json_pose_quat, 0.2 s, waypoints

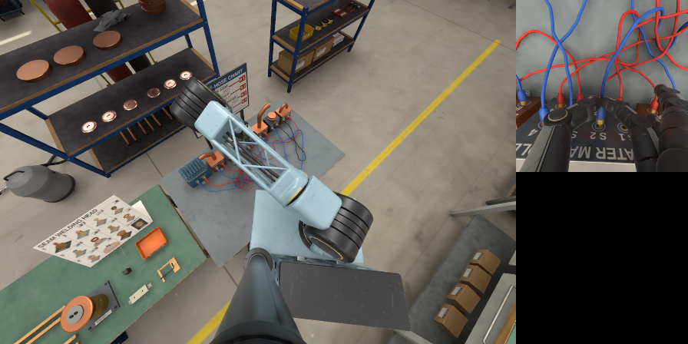R 567 367 128, -1 0 -100, -73 68 0, 0, tips 0 -13 176, 30 97 175, 0 7 178, -30 96 176. Base. Head 5 68. Camera -3 209 1175, 38 4 -92, 9 -100 0
{"arm": {"position": [0.567, 0.367, 0.128], "rotation": [0.005, 0.401, -0.916, 0.000], "gripper": 0.000, "thumb": [0.000, -0.013, 0.176], "index": [0.030, 0.097, 0.175], "middle": [0.000, 0.007, 0.178], "ring": [-0.030, 0.096, 0.176]}, "base": [0.000, 0.000, 0.000], "head": [0.095, 1.179]}

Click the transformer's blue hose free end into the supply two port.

{"arm": {"position": [0.571, 0.370, 0.129], "rotation": [-0.015, 0.405, -0.914, -0.008], "thumb": [0.000, -0.004, 0.173], "index": [0.030, 0.106, 0.170], "middle": [0.000, -0.002, 0.174], "ring": [-0.030, 0.106, 0.170]}, "head": [0.093, 1.178]}
